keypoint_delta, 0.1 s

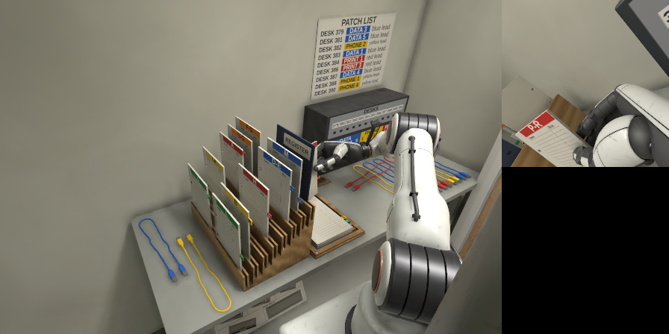R 218 553 890, -71 17 -69, -68 12 73, 1, tips 21 55 176, 33 77 178, 9 77 178, -14 57 93, -31 56 84. Base. Camera 705, -1 53 85, 100 1 0

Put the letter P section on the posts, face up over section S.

R507492498496500505502501498t504529489i497488495m499487494r500500497l501501497 B500500500
